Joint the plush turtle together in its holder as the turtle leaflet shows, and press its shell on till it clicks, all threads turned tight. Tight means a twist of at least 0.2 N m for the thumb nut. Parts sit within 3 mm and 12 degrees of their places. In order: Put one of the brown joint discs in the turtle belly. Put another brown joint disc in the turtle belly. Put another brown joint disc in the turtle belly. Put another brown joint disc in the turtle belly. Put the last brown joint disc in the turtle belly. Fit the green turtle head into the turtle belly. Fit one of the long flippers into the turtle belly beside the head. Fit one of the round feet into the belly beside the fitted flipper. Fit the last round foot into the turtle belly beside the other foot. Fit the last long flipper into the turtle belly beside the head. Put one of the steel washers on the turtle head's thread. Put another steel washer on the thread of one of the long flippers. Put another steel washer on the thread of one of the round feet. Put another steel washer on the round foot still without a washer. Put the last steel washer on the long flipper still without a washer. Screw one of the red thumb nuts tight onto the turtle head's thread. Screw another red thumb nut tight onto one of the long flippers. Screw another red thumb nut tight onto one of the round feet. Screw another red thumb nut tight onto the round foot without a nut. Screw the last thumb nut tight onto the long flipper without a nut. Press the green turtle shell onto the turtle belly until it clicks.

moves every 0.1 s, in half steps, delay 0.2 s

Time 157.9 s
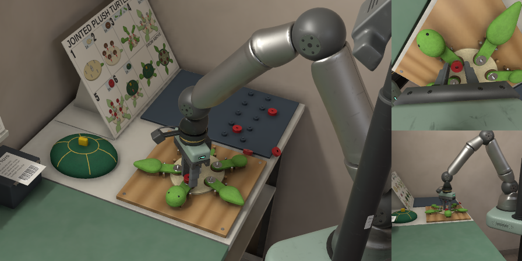C537 R519768554500600500433500574033e574645523

R500500500500392500500
R500500500500392500500
R500500500500390500500
R500500500500390500500e512502521
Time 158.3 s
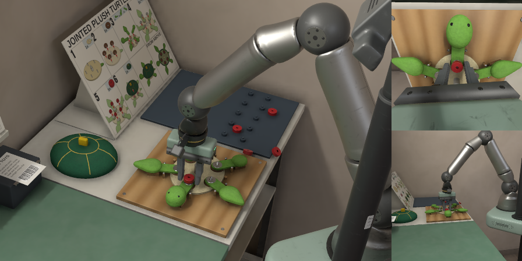C537 R519768554500600500401500511033e577645529

R500500500498392501500
R499500498498400501500
R500500500501438502500
R500500500501478502500
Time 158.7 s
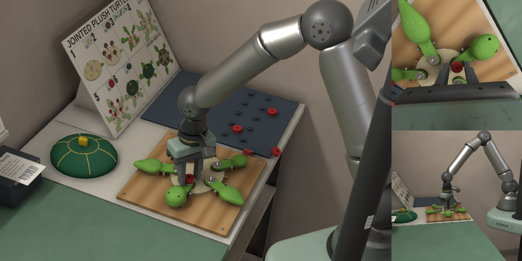C537 R519768554500600500428500431033e580646535

hold
R500500500500502500467
R500500500
hold
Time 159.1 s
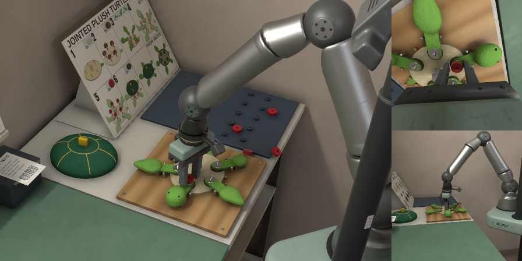C537 R519768554499600500430500428025e581646535

hold
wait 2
R500500500499546498500
R500500500499592498500
R500500500500608500500
